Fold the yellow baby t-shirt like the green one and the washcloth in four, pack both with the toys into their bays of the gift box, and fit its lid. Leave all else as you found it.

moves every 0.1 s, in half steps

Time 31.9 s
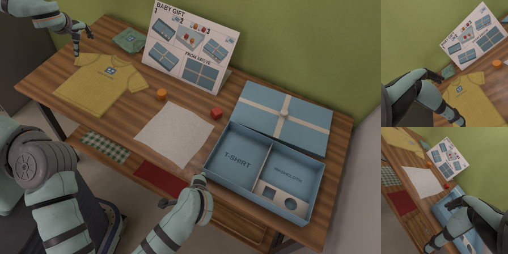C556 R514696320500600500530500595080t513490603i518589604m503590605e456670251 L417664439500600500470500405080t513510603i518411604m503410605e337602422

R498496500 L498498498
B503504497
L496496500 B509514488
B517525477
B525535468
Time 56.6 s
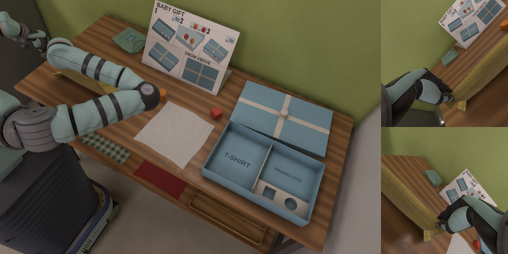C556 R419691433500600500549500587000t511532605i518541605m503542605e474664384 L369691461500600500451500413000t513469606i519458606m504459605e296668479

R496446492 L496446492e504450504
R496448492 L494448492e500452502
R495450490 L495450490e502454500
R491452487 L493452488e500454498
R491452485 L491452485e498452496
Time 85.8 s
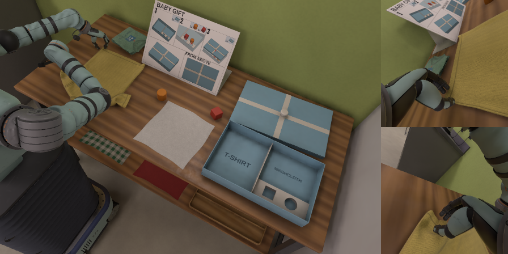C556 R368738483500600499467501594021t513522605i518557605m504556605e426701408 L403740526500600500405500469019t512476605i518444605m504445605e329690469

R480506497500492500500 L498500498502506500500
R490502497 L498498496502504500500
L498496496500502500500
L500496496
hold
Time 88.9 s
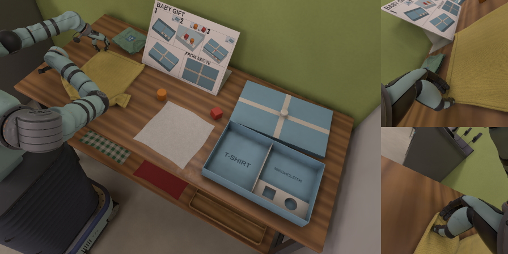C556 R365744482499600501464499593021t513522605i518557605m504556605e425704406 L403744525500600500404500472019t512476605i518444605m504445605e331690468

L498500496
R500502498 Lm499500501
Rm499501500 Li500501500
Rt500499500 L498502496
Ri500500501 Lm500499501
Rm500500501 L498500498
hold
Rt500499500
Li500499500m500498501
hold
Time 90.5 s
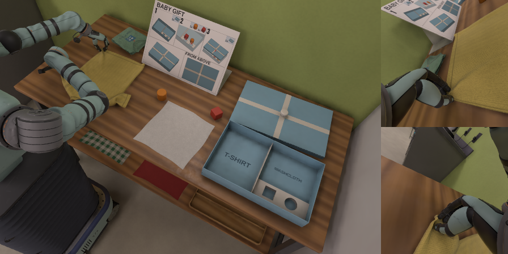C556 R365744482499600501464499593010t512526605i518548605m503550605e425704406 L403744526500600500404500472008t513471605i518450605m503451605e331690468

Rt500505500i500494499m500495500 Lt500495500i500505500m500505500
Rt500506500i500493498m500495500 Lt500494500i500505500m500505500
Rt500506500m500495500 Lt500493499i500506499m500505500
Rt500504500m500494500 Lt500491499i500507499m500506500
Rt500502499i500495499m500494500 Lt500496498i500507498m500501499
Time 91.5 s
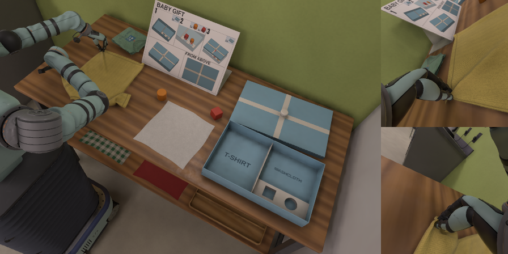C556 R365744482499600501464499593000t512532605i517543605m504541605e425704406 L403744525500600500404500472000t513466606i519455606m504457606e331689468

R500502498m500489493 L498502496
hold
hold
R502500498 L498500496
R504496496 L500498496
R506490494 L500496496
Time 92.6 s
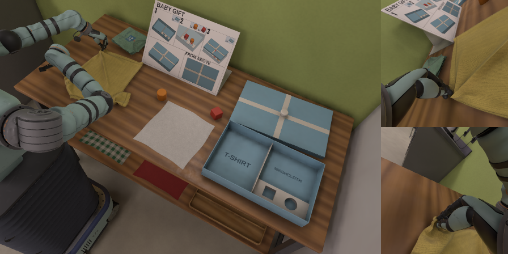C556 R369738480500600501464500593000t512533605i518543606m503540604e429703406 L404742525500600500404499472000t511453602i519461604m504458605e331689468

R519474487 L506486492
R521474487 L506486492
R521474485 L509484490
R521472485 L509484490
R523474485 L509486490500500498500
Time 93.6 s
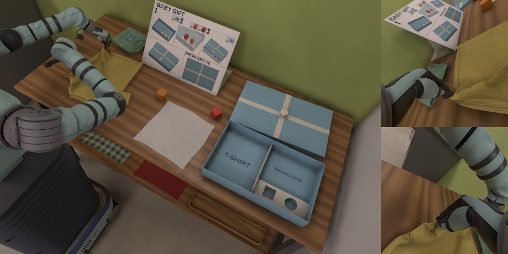C556 R381725473500600500464500593000t512533605i518543606m503540604e441700402 L410736522500600500404500472000t511451601i518462604m504459605e332688468

R527476483 L513488489t506477485
R527482483 L513490487
R525488483 L513492489
R523494483 L511494491
R525500483 L509496490
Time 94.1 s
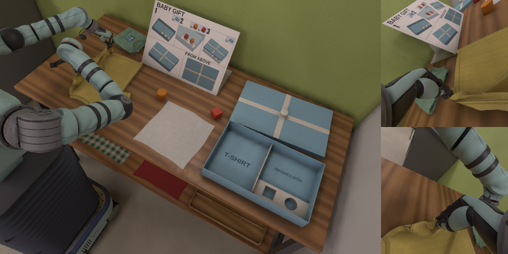C556 R389722469500600500464500593000t512533605i518543606m503540604e448699398 L414734520500600500404500472000t511451601i518462604m504459605e335687468

R525508483 L509500488
R525514483 L511502489
R525518483 L511504491
R523522483 L509504490
R525524485 L507504490
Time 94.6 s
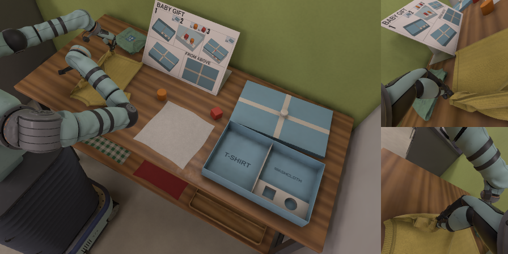C556 R396728465500600500464500593000t512533605i518543606m503540604e453701392 L417736518500600500404500472000t511451601i518462604m504459605e338686466

R523522485 L507504490
R521520485 L506504492
R521520485 L504504492
R521520487 L506506492
R519520487 L506506492
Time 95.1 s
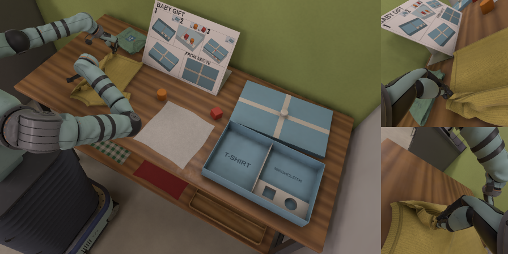C556 R402734461500600500464500593000t512533605i518543606m503540604e456704384 L420739517500600500404500472000t511451601i518462604m504459605e342686465

R519520487 L504504492
R517518489 L502504492
R510514493 L500504494
R508512492 L500502494
R508510492 L500500494
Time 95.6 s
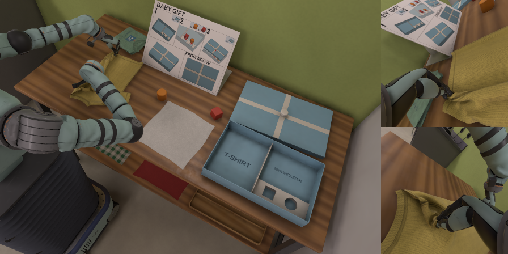C556 R406739459500600500464500593000t512533605i518543606m503540604e458706379 L421741516500600500404500472000t511451601i518462604m504459605e345685463

R506506494
R504504496 L498498496
hold
hold
hold
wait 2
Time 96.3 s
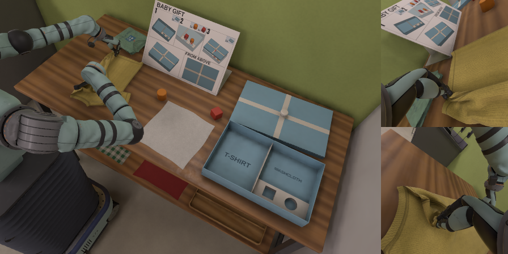C556 R407740458500600500464500593000t512533605i518543606m503540604e459707378 L422741516500600500404500472000t511451601i518462604m504459605e346684462

R496498500 L492496496
hold
hold
hold
R500496498t505532482i498479489m501493495 L498494494t505481488i497516491m501510494
R502494496t503516492i499492495m500502498 L500492492t503498498i499503498m500500498
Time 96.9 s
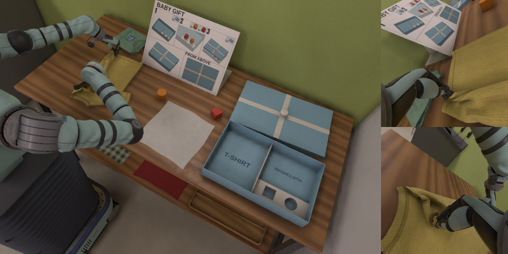C556 R407740459500600500464500593000t512533605i518543606m504540604e458707378 L421741516500600500404500472000t511451601i518462604m503459605e345685463

R502490496t501496498i500508499m500512500 L500490492t503515502i501488501m500491500
R502488496t501488500i500515501m500513501 L500488492t502525504i500482502m500487501
R502488496t501486501i500513500m500515502 L500484492t503528504i501482502m500490501
R502486494m500508501 L498482494t502529506i501482503m500490501
R502484496t500496500i500502499 L498480496t502520504i500487502m501493500
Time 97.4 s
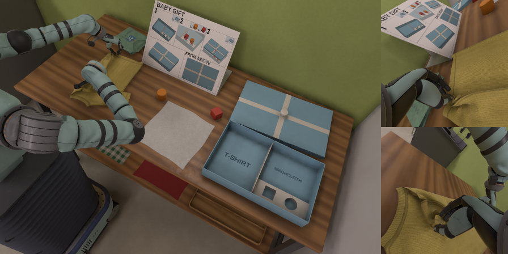C556 R408738458500600500464500593020t513524605i518557606m504555605e460706378 L422739515500600500404500472005t512467603i518450605m502448605e344685463

R502484498i500499500 L496480496502500500500t500506501i499497500m501496500
R500484498t500501500i500499500 L496482496
R500484498 L496484494
R500484498 L496482494
R500482500 L494482494
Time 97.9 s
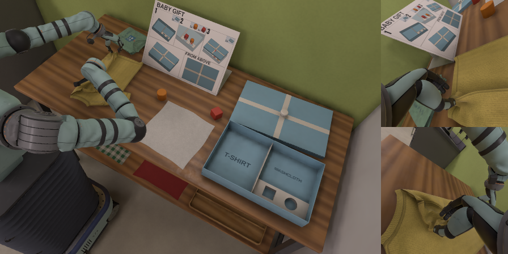C556 R409734458500600500464500593022t513522605i518557605m503557605e461704378 L422735515500600501404500472022t513478605i518443605m504443605e342685464

R500482500 L494482496
R498484500 L494484496
R498488500 L496488494
R500490498 L496490494
hold
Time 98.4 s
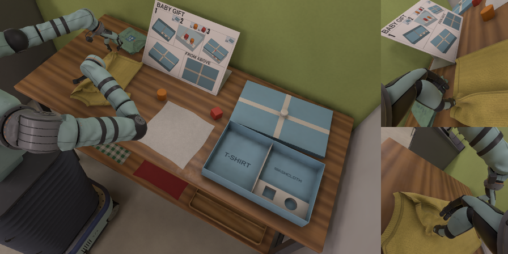C556 R409731458500600500464500593022t513522605i518557605m503557605e462702379 L422732514500600501404500472022t513478605i518443605m504443605e340685465

hold
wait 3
L498496498
hold
R498496500 L498496498
hold
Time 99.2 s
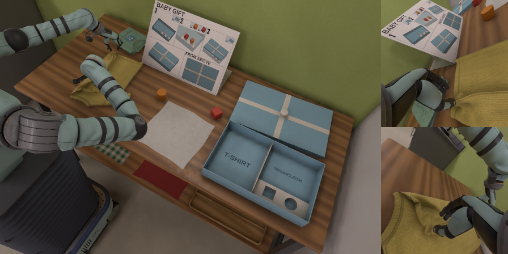C556 R409731458500600500464500593022t513522605i518557605m503557605e462702380 L422732514500600501404500472022t513478605i518443605m504443605e340685465

hold
R508496500500502498500 L490494495500502500500
R518494501 L482492493
R526492503 L474488491
R534492506500502500500 L469486486498502500500
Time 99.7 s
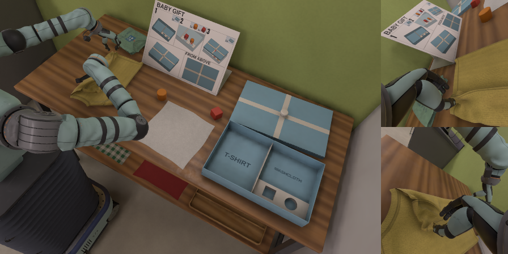C556 R413730459501600500465501594022t513522605i518557605m503557605e463700379 L419731513500600501404500473022t513478605i518443605m504443605e336688467

R543492510 L463486484
R551490513500502500500 L461486478498504500500
R555490517502504500500 L460484470498506500500
R555492523 L460486464500506500500e449514509
R548494529500502500500 L464492456500506500500
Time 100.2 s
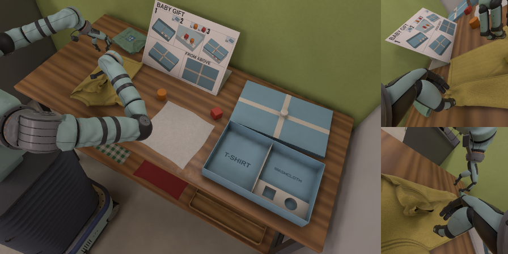C556 R427729464500600500467500594022t513522605i518557605m503557605e467697377 L409727507500600501403500477022t513478605i518443605m504443605e321693469

R544496533 L471494448498506500500
R542496536500504498500 L479496439498506502500
R540498538 L486498429498508502500
R538498540502504500500 L492498423498510500500
R536498540 L498496422498510500500
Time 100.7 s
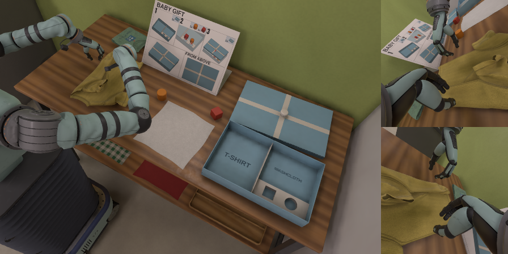C556 R439729474500600499470500595022t513522605i518557605m503557605e466694382 L404727489500600500401500483022t513478605i518443605m504443605e312698468

R532498538502502498500 L504496424498510500500
R526500536 L510498428498510500500
R522500533500502498500 L518498437498508500500
R518502533 L523498443500508502500
R514504531502502500500 L531500444500508500500
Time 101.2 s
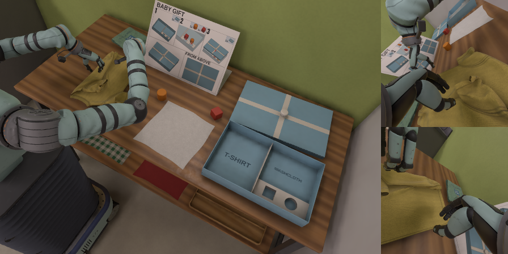C556 R447730485500600499471501596022t513522605i518557605m503557605e461691391 L408727471500600500400500491022t513478605i518443605m504443605e314701466

R514504529 L539502444498508500500
R513506527500502498500 L543502444500508500500
R511506525 L547504445500508500500
R509508523502502498500 L549506449500508500500
R505510520 L551508451500508498500e552508473
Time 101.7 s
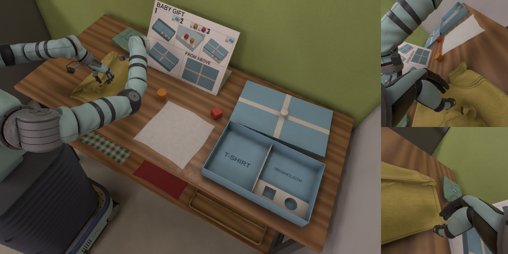C556 R450733493500600500472500596022t513522605i518557605m503557605e456689398 L421729456499600500400499499022t513478605i518443605m504443605e327702462

R503510516 L549512455500510498500
R503512512 L546516459500512500500
R501512510 L542516464500512498500
R500512506 L538518470500512498500
R498510504 L531518476500510498500
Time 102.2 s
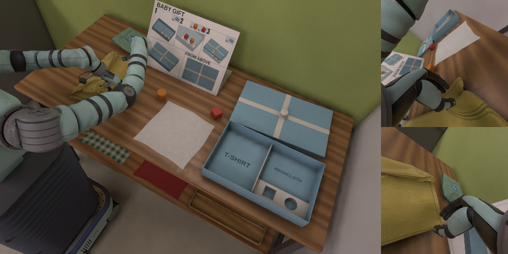C556 R452737497501600500472500596022t513522605i518557605m503557605e451688403 L434734446499600499400499510022t513478605i518443605m504443605e339702455

R498508502 L527514480500508498500
R496506500 L519510485500508500500
R496502500 L513506491
L504502494500502498500
hold
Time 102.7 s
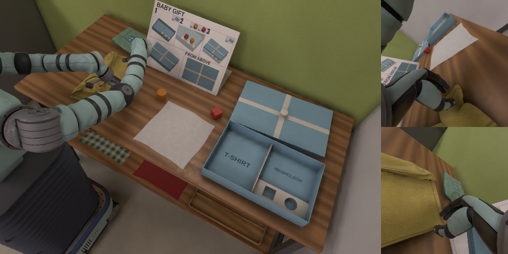C556 R452740498501600500472500596022t513522605i518557605m503557605e449688404 L439738442500600499401500516022t513478605i518443605m504443605e344702452

hold
hold
hold
hold
R498496496 L500498500
hold
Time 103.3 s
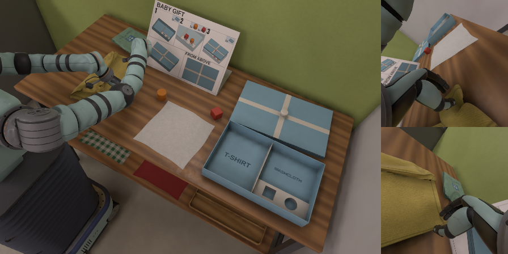C556 R452739498501600500472500596022t513522605i518557605m503557605e449689404 L440738442500600499401500516022t513478605i518443605m504443605e344702452

L498496500
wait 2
R496498498500506500500 L498500500
R496498498500512500500 L498502500
R498500498500516500500 L498504498
R498504498500522500500 L498506498502500500500
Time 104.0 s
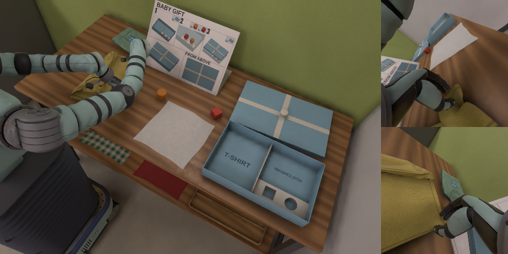C556 R452740498501600500480500598022t513522605i518557605m503557605e450689403 L440739443500600499401500516022t513478605i518443605m504443605e344702452

R498504498500524500500 L498506498
R498502498500524500500 L498506498
R498502498500524500500 L498506498
R496504498500524500500 L498506498
R498504498500524500500 L498508498
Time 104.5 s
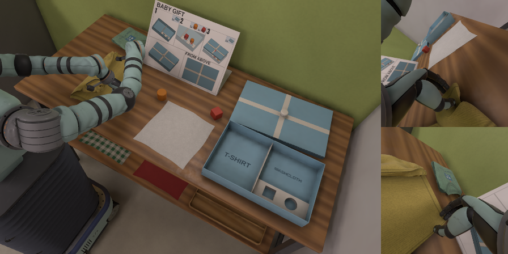C556 R452742498500600500504500600022t513522605i518557605m503557605e450691401 L440742442500600500401500516022t513478605i518443605m504443605e344703451

R498504498500522500500 L496508500
R498502498500518500500 L496504500
R496500500500514500500 L498502498
hold
hold
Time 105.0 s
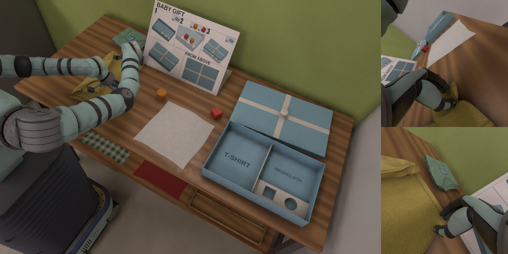C556 R452743498500600500519500598022t513522605i518557605m503557605e449692402 L440744442500600500401500516022t513478605i518443605m504443605e344704450

hold
R498498498
R498500498 L498500500
R498500498
R498500496 Lt499500500
R498502498m500499500
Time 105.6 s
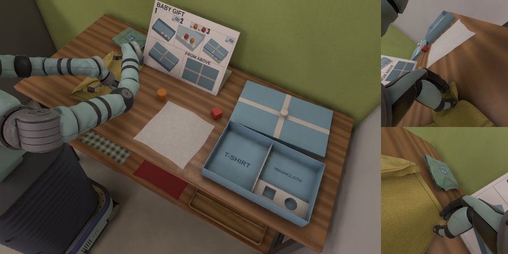C556 R452744498500600500519500598022t513522605i518557605m503557605e449692402 L440744442500600500401500516022t513478605i518444605m504443605e344704450

L498500498i500500501
R498502498
L498502500
hold
Rm500500501 L498500500
Lt500499500
hold
Li501499499
Rm500501500 Lt501500500
Li500498500
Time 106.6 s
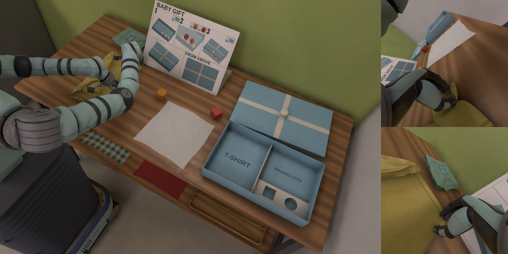C556 R452744498500600500519500598022t512522605i518556605m503556605e449692402 L440744442500600500401500516021t513478605i518444605m504444605e344704450

Rt500505500i500496500m500495500 Lt500495500i500503500m500505500
L498502500
Rt500506500i500495500 Lt500495500i500504500m500505500
Rt500506500i500495500m500495500 Lt500495500i500504500m500505500
Rt500506500i500495500m500495500 Lt500495500i500504500m500505500
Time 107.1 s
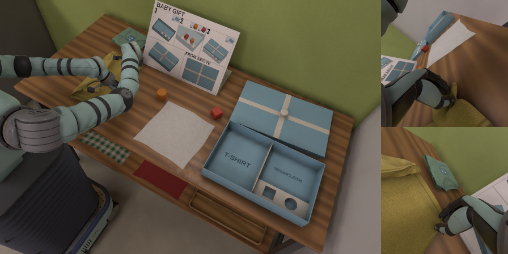C556 R451744498500600500519500598011t512527605i518551605m503550605e449692402 L440744442500600500401500516011t512473605i518448605m504450605e344704450

Rt500506500i500495500m500495500 Lt500495500i500504500m500505500
R500502498t500507499i500495500m500495500 Lt500494500i500504500m500505500
Rt500508499i500495500m500495500 Lt500494500i500504500m500505500
Ri500494500m500495500 Lt501494499i500505500m500505500
Rt501506500i500494499m500494500 Lt501493499i500505500m500505500
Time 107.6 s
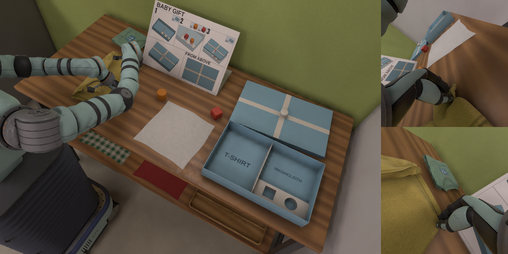C556 R452744498500600500519500598000t512532605i518545606m503544606e449692402 L440744442500600500401500516000t512468605i518453606m504456606e344704450

Rt501502499i500493498m500494499 L498502500t501492499i500505500m500505500
Rt501508498i500495499m500497499 Lt501497499i500506499m500506499
R498502496t501516494i499490496m501495497 L498502500i500507498m500501499
Rt502523491i498486494m501494496 Lt501493498i499503499m500502499
Rt502524490i498486494 Lt501485496i499507498m500504498
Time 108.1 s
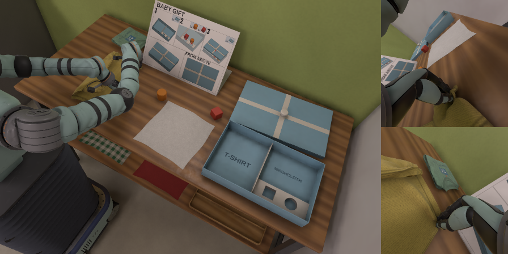C556 R451744498500600500518500598000t512533605i519541605m504541605e449692402 L440744442500600500401500516000t512469606i518456606m503458606e344704450

Lt502478493i498511496m501507497
R500502498t503524490m500493496 Lt503474490i498514494m501508496
Ri498487494 Li498515494
hold
Lm500509495
